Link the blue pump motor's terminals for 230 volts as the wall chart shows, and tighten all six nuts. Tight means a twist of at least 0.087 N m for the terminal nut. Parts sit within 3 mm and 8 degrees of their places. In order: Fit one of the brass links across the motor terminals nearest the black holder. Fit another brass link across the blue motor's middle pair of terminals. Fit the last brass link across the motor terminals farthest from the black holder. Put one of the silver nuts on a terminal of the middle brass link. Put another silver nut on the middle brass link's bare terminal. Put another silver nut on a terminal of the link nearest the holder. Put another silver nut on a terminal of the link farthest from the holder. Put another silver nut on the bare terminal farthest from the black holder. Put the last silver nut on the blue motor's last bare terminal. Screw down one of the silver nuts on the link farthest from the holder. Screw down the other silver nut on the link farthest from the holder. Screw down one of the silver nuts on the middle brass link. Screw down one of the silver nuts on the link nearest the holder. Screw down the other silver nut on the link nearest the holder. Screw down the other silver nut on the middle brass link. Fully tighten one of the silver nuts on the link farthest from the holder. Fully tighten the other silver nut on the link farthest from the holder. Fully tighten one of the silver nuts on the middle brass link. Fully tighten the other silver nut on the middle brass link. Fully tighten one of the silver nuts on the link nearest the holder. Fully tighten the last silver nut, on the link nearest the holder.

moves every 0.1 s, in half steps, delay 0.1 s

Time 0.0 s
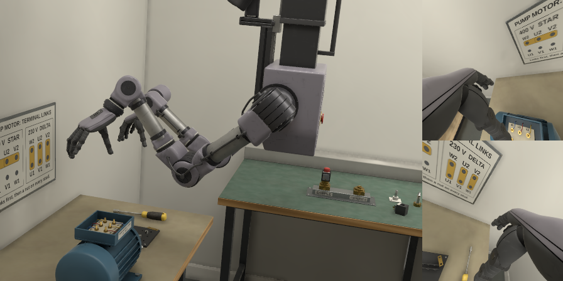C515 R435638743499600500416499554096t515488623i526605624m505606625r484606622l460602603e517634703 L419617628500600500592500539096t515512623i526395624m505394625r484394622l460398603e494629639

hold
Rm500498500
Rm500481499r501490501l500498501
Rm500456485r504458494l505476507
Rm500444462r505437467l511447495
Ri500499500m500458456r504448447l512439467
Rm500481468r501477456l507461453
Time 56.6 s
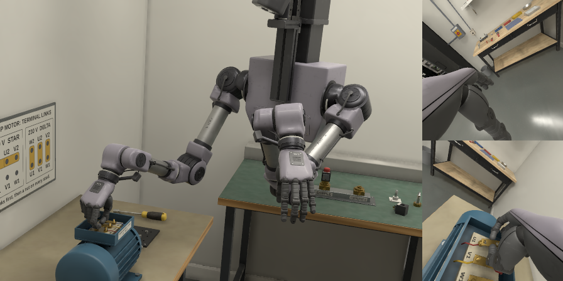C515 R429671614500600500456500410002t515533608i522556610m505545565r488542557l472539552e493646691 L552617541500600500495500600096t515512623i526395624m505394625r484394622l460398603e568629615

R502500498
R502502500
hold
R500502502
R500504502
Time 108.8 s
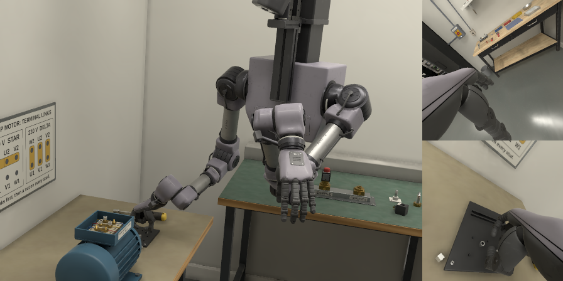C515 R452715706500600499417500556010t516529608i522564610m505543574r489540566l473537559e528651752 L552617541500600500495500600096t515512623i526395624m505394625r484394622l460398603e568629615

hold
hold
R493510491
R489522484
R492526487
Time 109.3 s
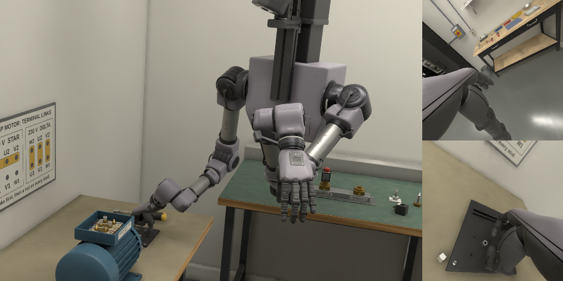C515 R451717705500600500417500556010t516529608i522564610m505543574r489540566l473537559e527652751 L552617542500600500495500600096t515512623i526395624m505394625r484394622l460398603e568629615

R497524495
R500514500
R500506500
hold
Rt500503500i500499500
Rt500506500i500495500
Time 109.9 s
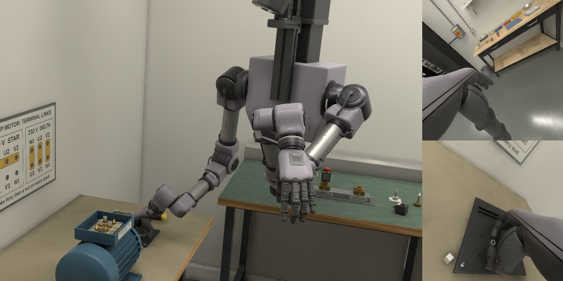C515 R450721704500600499417500556010t516529608i522564609m505543574r489540566l473537559e527653747 L552617541500600500495500600096t515512623i526395624m505394625r484394622l460398603e568629615

hold
Ri500496500
Ri500496500
Ri500496500
Rt500502501i500496501
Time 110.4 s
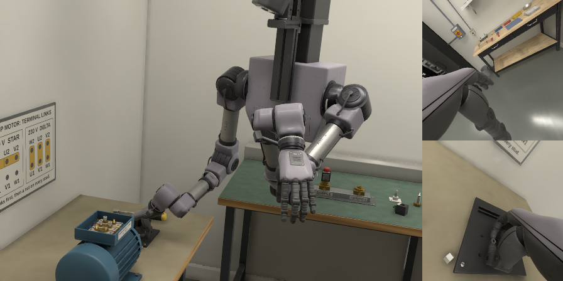C515 R450721704500600500417500556001t516535608i522558609m505543574r489540566l473537559e527653747 L552617541500600500495500600096t515512623i526395624m505394625r484394622l460398603e568629615

Rt500499500i500501500
Rt500501499i500499499m500500499r500500499l500500499
Rt501503498i500498498m500500497r500500497l500500497
Ri500496499
Rm500500497r500500497
Rt500503499m500500497r500500497l500500498
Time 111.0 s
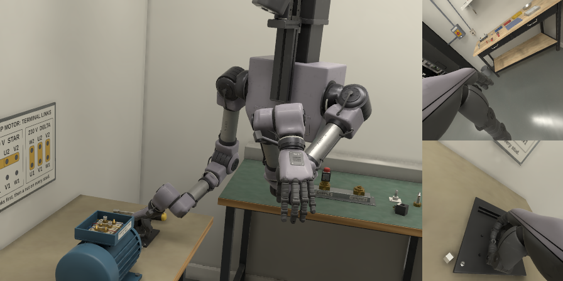C515 R450721704500600500417500556000t516535607i522556609m505544572r489540563l473537557e527653747 L552617541500600500495500600096t515512623i526395624m505394625r484394622l460398603e568629615

Rm500500497l500500498
Ri500497498m500500497r500500497l500500498
R502500500t501504499i500496498m500500497l500501498
R500496500
R500490500m500500497r500501499
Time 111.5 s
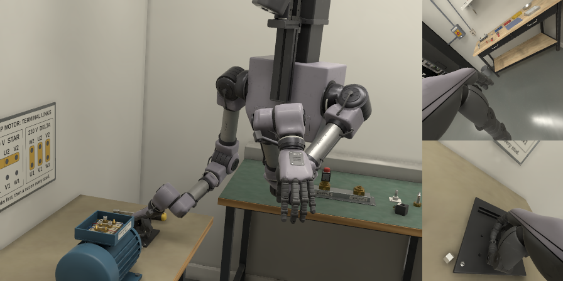C515 R450721704500600500417500556000t515535607i522556609m505544567r489540559l473538554e527653747 L552617541500600500495500600096t515512623i526395624m505394625r484394622l460398603e568629615

R498476500m500501498r500501499l500501499
R499462496499502504500
R496444489498504514500
R493432479494504523500
R489428468491506529500
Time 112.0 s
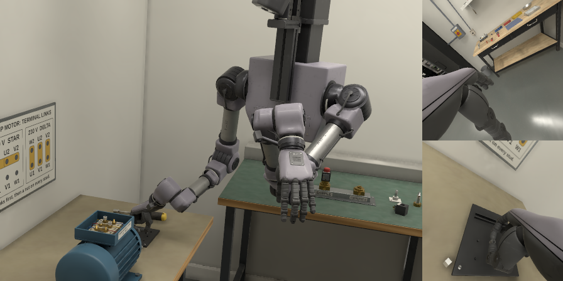C515 R450713703495600499418497557000t515535608i522556609m505545564r488541558l473539553e528652749 L552617541500600500495500600096t515512623i526395624m505394625r484394622l460398603e568629615

R486426461488506533500
R484430453486506532500
R482436448484506532500
R481440442480506533500
R482444440477506531500
